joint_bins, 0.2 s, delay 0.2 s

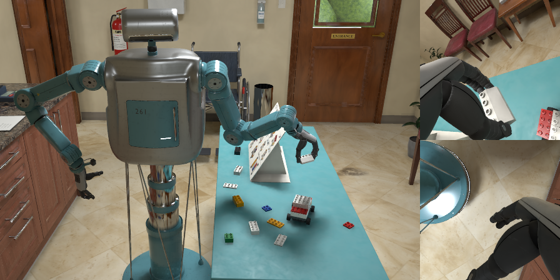R joints -14 74 -61 117 -138 46 -96, -3 -303 767, -73 41 -55, 45 -33 -83, 96, tips 15 -12 123, 21 106 124, 4 106 125. L joints -17 12 66 126 -8 -108 57, 73 614 954, 1 0 -100, 50 -86 0, 57, tips 14 -11 125, 21 -83 125, 4 -84 125. Torso joints 390. Base. Camera 1617 286 1707, -92 -4 -40, -4 100 0

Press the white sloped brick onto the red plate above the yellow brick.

128 128 128 128 128 128 128 255 128 128 128 128 128 128 128 128 128 173 123 138 100 73 124 137 112 128 128 128 128 128 128 128 128 128 128 128 128 128
